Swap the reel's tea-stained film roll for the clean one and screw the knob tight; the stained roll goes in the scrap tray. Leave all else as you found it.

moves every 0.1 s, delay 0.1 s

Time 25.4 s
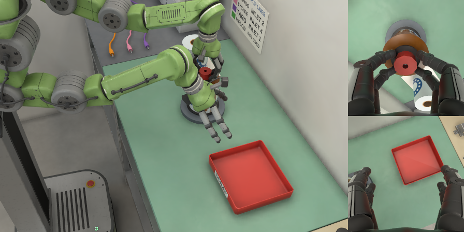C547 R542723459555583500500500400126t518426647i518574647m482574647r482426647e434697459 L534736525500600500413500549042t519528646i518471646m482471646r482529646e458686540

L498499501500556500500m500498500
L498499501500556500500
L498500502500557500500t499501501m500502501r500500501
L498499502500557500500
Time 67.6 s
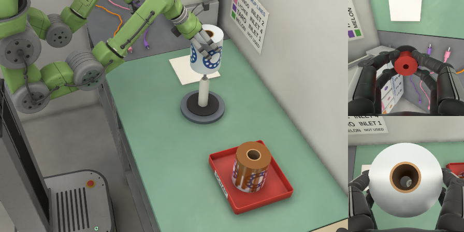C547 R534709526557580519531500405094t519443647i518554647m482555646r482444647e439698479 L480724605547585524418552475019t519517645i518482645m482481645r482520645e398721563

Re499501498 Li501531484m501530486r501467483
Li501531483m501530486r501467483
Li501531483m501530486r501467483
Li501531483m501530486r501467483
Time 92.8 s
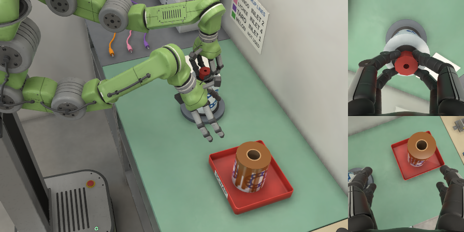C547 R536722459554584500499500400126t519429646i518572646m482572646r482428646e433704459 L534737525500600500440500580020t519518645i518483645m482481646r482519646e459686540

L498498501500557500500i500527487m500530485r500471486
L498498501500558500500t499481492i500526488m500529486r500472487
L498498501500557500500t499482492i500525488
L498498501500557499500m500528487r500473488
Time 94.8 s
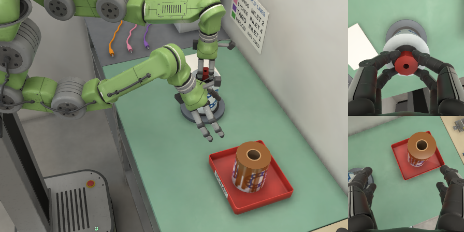C547 R536722459554584500499500400126t519429646i518572646m482572646r482428646e433704459 L534737525500600500472500404020t520518645i518483645m482481646r482519646e458675540

L497498500499534500500
L497498500499514500500
hold
hold
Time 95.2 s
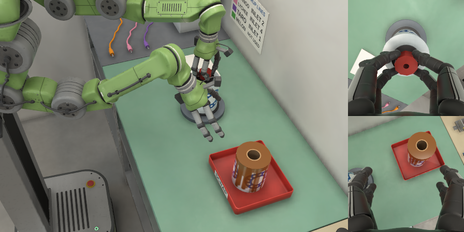C547 R536722459554584500499500400126t519429646i518572646m482572646r482428646e433704459 L534737525500600500444500417020t520518645i518482645m482481646r482519646e458674540

L497498500500499500500t499485494i500522491m500525489r500477490
L497498500500498500500t499491496i500514494m500517493r500484494
Lt499503500i500499499m500502498r500499499
L497498500500498500500t499511501i500489501m500491500r500509501
L498499500500496500500t499512501i500488501m500490500r500511501
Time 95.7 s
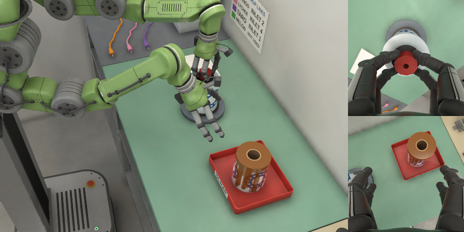C547 R536722459554584500499500400126t519429646i518572646m482572646r482428646e433704459 L534737525500600500445500416026t519522646i518480645m482478646r482521646e458674540

L498499501500492500500t499511501i500487502m500490501r500512501
L498499502500475500500t500504500i500494500m500495500r500506500
L498499502500456500500i500498500m500499500r500502500
L498500501500445500500t500499500i500501500r500499500
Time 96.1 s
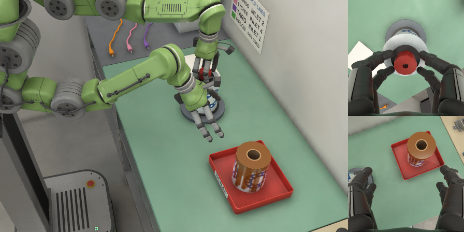C547 R536722459554584500499500400126t519429646i518572646m482572646r482428646e433704459 L534736525500600500476500403046t518531646i518469646m482469646r482531647e458675540

L498500501500443500500
L497499501500443499500
L497499501500443500500
L498499501500443500500
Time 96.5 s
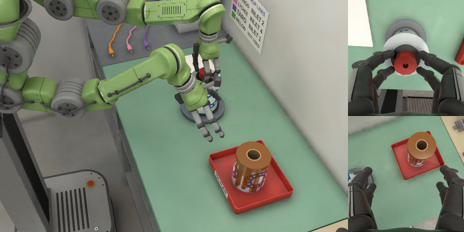C547 R536722459554584500499500400126t519429646i518572646m482572646r482428646e433704459 L534737525500600500555500416045t518530646i518470647m482470646r482530647e458680540

L498499501500443500500
L498499501500443500500
L498499501500443500500
L498499501500443500500
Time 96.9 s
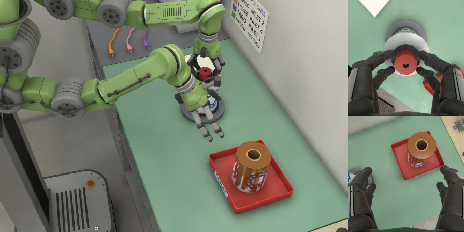C547 R536722459554584500499500400126t519429646i518572646m482572646r482428646e433704459 L534737525500600500599500483045t518530646i518470647m482470646r482530647e458682540

L498499501500444500500
L498499501500443500500
L498499501500443500500
L497499501500443500500
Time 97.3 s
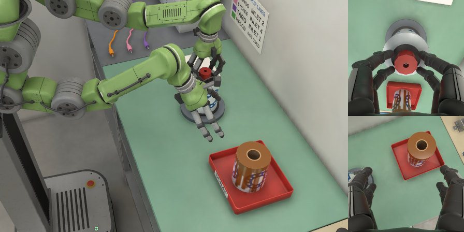C547 R536722459554584500499500400126t519429646i518572646m482572646r482428646e433704459 L534737525500600500580500560045t518530646i518470647m482470646r482530647e459684540

L498499501500443500500
L498499501500443500500
L498499501500443499500
L497499501500444500500
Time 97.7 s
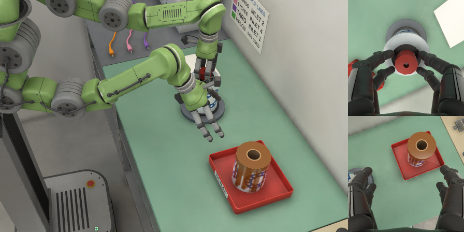C547 R536722459554584500499500400126t519429646i518572646m482572646r482428646e433704459 L534737525500600500511500599045t518530646i518470647m482470646r482530647e459686540

L498499501499444500500
L498499501499443500500
L498499501500443500500
L498499501500443500500
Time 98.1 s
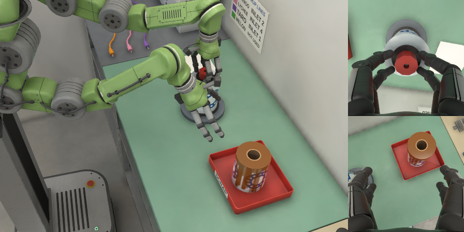C547 R536722459554584500499500400126t519429646i518572646m482572646r482428646e433704459 L534737525500600500436500577045t518530646i518470647m482470646r482530647e459686540

L498499501500443500500
L497499501500443500500
L498498501500447500500
L498499501500466499500
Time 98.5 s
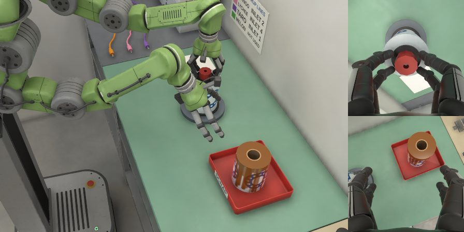C547 R536722459554584500499500400126t519429646i518572646m482572646r482428646e433704459 L534737525500600500400500508045t518530646i518470647m482470646r482530647e459686540

L498499501500486499500
hold
hold
L498499501500501500500t500497500i500503500m500502500r500497500
L498499501500502500500t500492500i500509500m500508500r500492500
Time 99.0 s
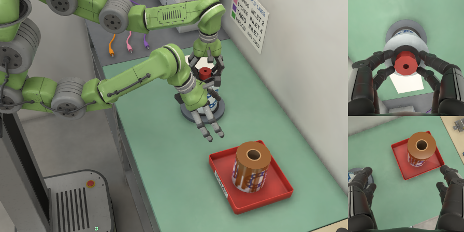C547 R536722459554584500499500400126t519429646i518572646m482572646r482428646e433704459 L534737525500600500400500495045t518530646i518470647m482470646r482530647e459687539

Lt500488500i500512500m500512500r500488500
L498499501500502500500t500497499i500505499m500505499r500495499
L498499501500503500500t500489496i500517494m500517495r500483494
L498498501499507500500t500482492i500527487m500527488r500472487
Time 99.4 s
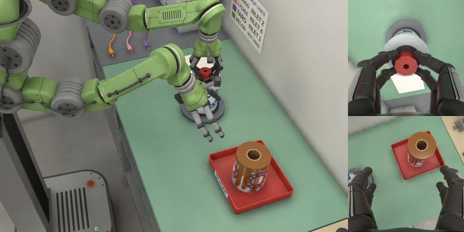C547 R536722459554584500499500400126t519429646i518572646m482572646r482428646e433704459 L534737525500600500400500498027t518522646i518479646m482478646r482522647e459687539

L498498501499525500500t500476490i500534483m500534484r500465483
L498498501500544500500t500481492i500529486m500529486r500468485
L498497501500555499500t500487495i500522491m500522491r500474490
L498497501500557499500t499484493i500525488m500524489r500471487
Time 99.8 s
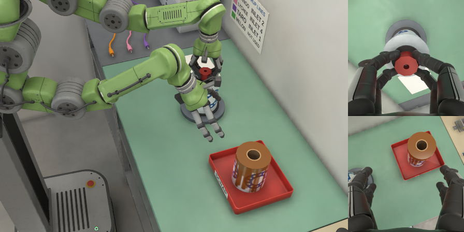C547 R536722459554584500499500400126t519429646i518572646m482572646r482428646e433704459 L534737525500600500408500540020t519518645i518482645m482482645r482521646e459686540

L498498501500557500500t499482492i500529486m500528487r500468485
L498498501500557500500t499480490i500532483m500531484r500465482
L498498501500557500500t500480491i500531484
L498498501500557499500m500530485r500466483
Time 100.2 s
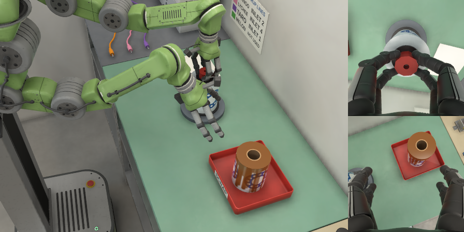C547 R536722459554584500499500400126t519429646i518572646m482572646r482428646e433704459 L534737525500600500466500594020t519518645i518482645m482482645r482520646e459686540

L499498501500557499500
L499498501500558500500
L499498501500558500500
L499498500500557500500
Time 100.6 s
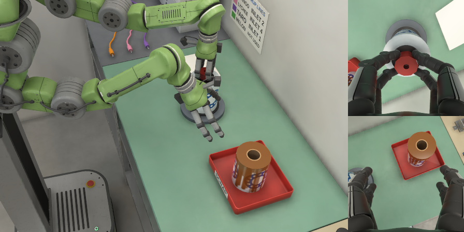C547 R536722459554584500499500400126t519429646i518572646m482572646r482428646e433704459 L534737525500600500546500589019t519517645i518482645m482482645r482520646e459684540

L499498500500557499500t499482492i500530485m500529485
L499498500500557499500
L499498500500557500500
L499498500500557500500
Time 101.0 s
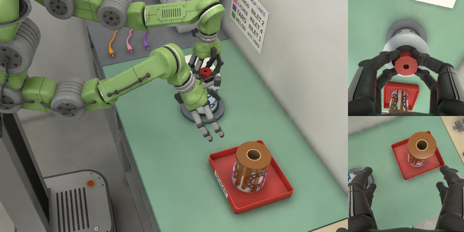C547 R536722459554584500499500400126t519429646i518572646m482572646r482428646e433704459 L534737525500600500596500528020t519517645i518482645m482482645r482520646e458683540

L498498500500557500500r501467484
L498498499500557500500
L498498499500557500500
L498498499499557500500
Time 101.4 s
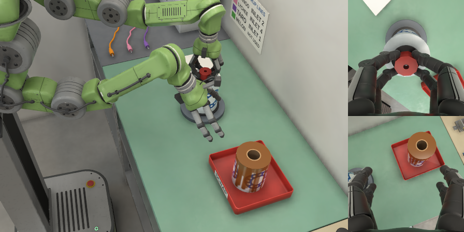C547 R536722459554584500499500400126t519429646i518572646m482572646r482428646e433704459 L534737525500600500586501449020t519517645i518482645m482482645r482520646e458680540

L498498499499557499500
L498498499500557499500
L497498499500557500500
L497498500500557500500
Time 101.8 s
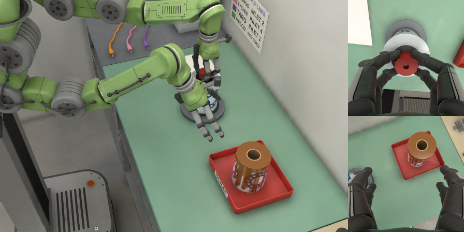C547 R536722459554584500499500400126t519429646i518572646m482572646r482428646e433704459 L534737525500600500522500403020t519517645i518482645m482482645r482520646e458677540

L497498500500557500500
L497498500500553500500
L497498500500535500500
hold
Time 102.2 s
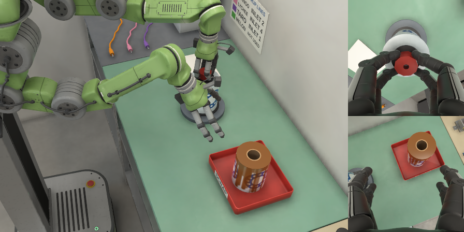C547 R536722459554584500499500400126t519429646i518572646m482572646r482428646e433704459 L534737525500600500448500414020t519517645i518482645m482482645r482520646e458673540

hold
hold
Lt499491497i501516494m501516494r501482494
L497497500500499500500t500499500i500501500m500501500r500499500
Lt500501500i500499500m500499500r500501500
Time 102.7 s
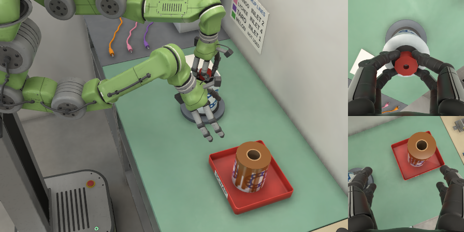C547 R536722459554584500499500400126t519429646i518572646m482572646r482428646e433704459 L534737525500600500445500417022t519518645i518481646m482480646r482521646e458673540

L497498501500498500500t500501500i500499500m500499500r500501500
L498499501500497500500t500502499i500499499m500499499r500502499
L498499501500493500500t500502499i500499499m500499499r500503499
L497499501500475500500t500509500i500492500m500493500r500508500
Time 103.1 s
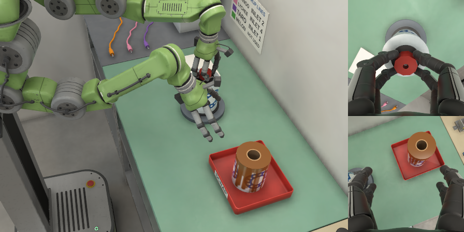C547 R536722459554584500499500400126t519429646i518572646m482572646r482428646e433704459 L534737525500600500449500414026t519520645i518478646m482477646r482523646e458673540

L497499501500455500500t500508502i500490501m500491501
L498499501500445500500t500507502i500493501r500505501
L498499501500444500500m500497501
L498499501500444499500
